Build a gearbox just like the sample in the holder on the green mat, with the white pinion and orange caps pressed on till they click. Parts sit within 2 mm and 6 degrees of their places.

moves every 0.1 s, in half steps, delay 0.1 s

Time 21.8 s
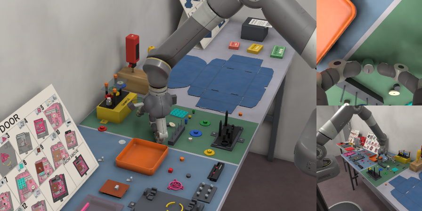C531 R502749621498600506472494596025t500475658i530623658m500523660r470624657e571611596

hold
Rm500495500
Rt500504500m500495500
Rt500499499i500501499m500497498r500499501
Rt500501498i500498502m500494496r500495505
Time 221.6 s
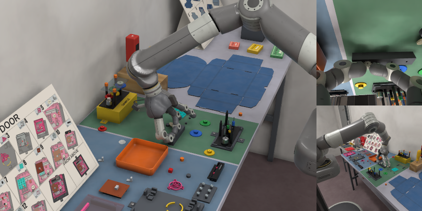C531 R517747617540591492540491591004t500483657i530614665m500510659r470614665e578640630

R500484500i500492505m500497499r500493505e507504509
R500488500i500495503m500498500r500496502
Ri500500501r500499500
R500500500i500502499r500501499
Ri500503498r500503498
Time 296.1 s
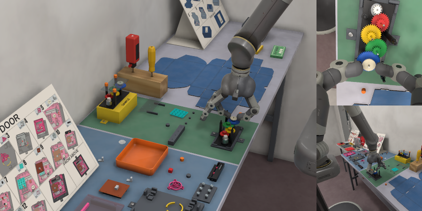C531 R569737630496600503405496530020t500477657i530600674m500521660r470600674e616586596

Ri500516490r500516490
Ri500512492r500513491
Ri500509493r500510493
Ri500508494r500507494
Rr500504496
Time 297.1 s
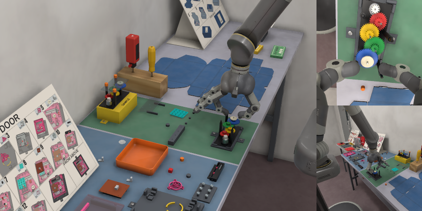C531 R568734630497600503405496530034t500471658i530624657m500528660r470624657e617585594

R418488561495506488500i500501500
R410492568493508485500
R407494570495506488500e436558565
R407494570495506488500
R412494565495506490500
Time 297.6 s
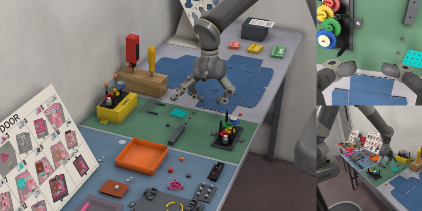C531 R547729646508600497407508535040t500467658i530625656m500530660r470624657e604595607

R421496557497506492500
R442504543499504494500
R465516527500502496500
R485516513
R496508504
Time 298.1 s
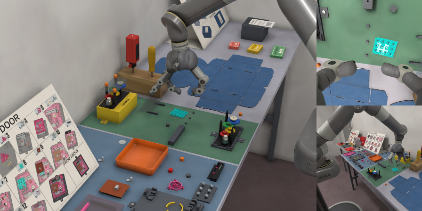C531 R529730660516598493410518539040t500467658i530625657m500530660r470624657e588612617

hold
R500500500500500500500
hold
hold
R500522498
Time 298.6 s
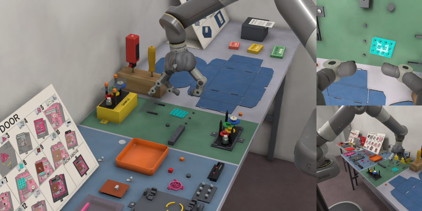C531 R528731660516598493410518539040t500467658i530625657m500530660r470624657e588613618

R500544498
R498554498
R498548498
R500534498
R500520500
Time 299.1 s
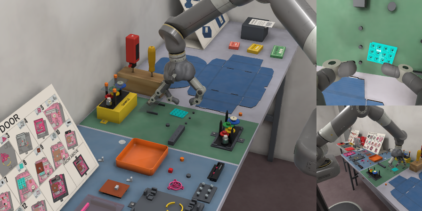C531 R528742660516598493410518539040t500467658i530625657m500530660r470624657e585618620

R502512498
R504508496
R509504493i500502498r500498502
R513502487r500498502
R513502485r500498502
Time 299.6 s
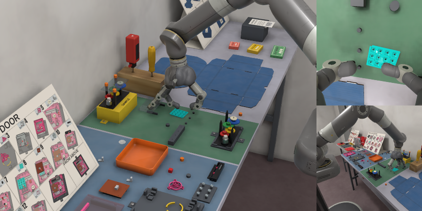C531 R529745659516599493410517539040t500467658i530626656m500530660r470625656e585618621

R513502485
R515500487
R515500487
R513500487i500499500
R511496489i500498501
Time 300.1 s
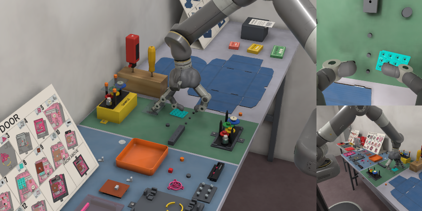C531 R533745655515599494410517539040t500467658i530626656m500530660r470625657e587614619

R507484495i500498502
R502472500i500497502r500500501
R500464500i500503497r500501499
R500464500i500504497e514484495
R500478500
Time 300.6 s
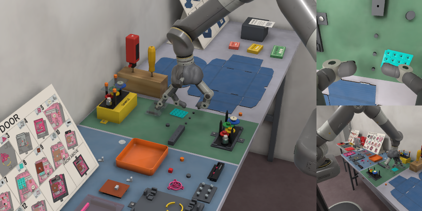C531 R534740654516599493410517539040t500467658i530620660m500530660r470624658e589611617

R500492500
hold
R500500500
R500498502t500496500m500504500
R492490503500490502500t500493507m500512512
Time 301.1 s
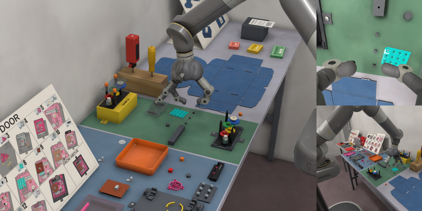C531 R534737654516598493410517539040t500467658i530624658m500530660r470624657e590609617

R483482507500474504500t500484517m500515516
R471488511502454504500t500474517m500523515
R458500516501438506500m500518508
R450506518501430508500
R450506520499426508500t500493501
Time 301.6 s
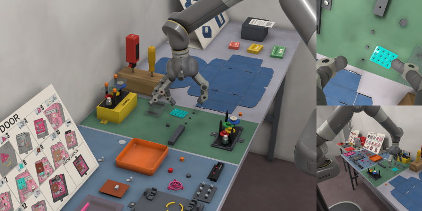C531 R528734656514599498401514508086t500444675i530624658m500554677r470624657e590611617

R450506522499424508500t500499499
R448508522497424508500
R448508522495424510500
R450506522495426508500
R454506520495430508500
